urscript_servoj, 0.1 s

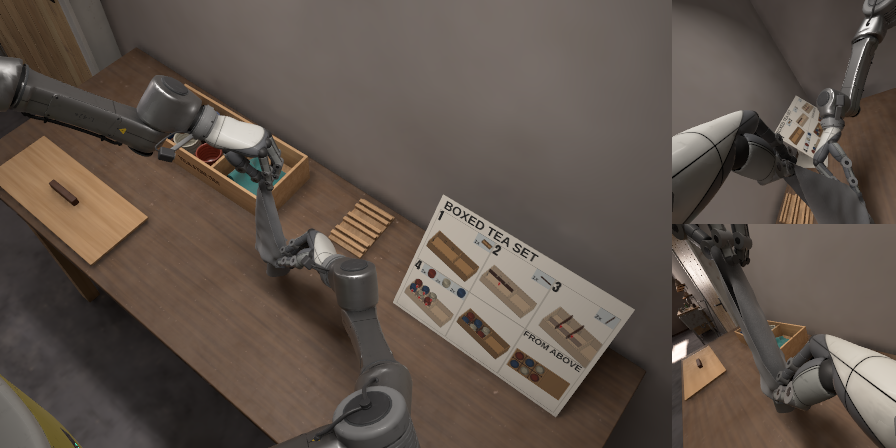R joints 91 54 -113 93 12 23 140, 641 -17 194, -43 64 -64, 85 52 -6, 0, tips 17 44 135, 24 54 136, 6 53 136, -11 51 132. L joints 137 49 -146 106 63 20 66, 677 42 374, 13 -28 -95, -53 79 -30, 0, tips 18 -45 135, 27 -56 136, 6 -54 135, -11 -52 131. Torso joints 697. Base. Camera 224 -554 1300, 41 38 -83, 66 -75 -2
servoj([1.5850, 0.9383, -1.9717, 1.6275, 0.2012, 0.3934, 2.4404]) # right
rq_move(255) # right
set_thumb([0.017, 0.044, 0.135]) # right
set_index([0.024, 0.054, 0.136]) # right
set_middle([0.006, 0.053, 0.136]) # right
set_ring([-0.011, 0.051, 0.132]) # right
servoj([2.3840, 0.8627, -2.5437, 1.8585, 1.1029, 0.3451, 1.1529]) # left
rq_move(255) # left
set_thumb([0.018, -0.045, 0.135]) # left
set_index([0.027, -0.056, 0.136]) # left
set_middle([0.006, -0.054, 0.135]) # left
set_ring([-0.011, -0.052, 0.131]) # left
set_torso([0.697])
set_base([0.000, 0.000, 0.0000])

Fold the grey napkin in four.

set_thumb([0.019, 0.061, 0.129]) # right
set_index([0.022, 0.045, 0.132]) # right
set_middle([0.006, 0.046, 0.133]) # right
set_ring([-0.011, 0.052, 0.131]) # right
rq_move(254) # left
set_thumb([0.019, -0.062, 0.129]) # left
set_index([0.023, -0.044, 0.131]) # left
set_middle([0.006, -0.050, 0.133]) # left
set_base([0.000, 0.000, -0.0001])
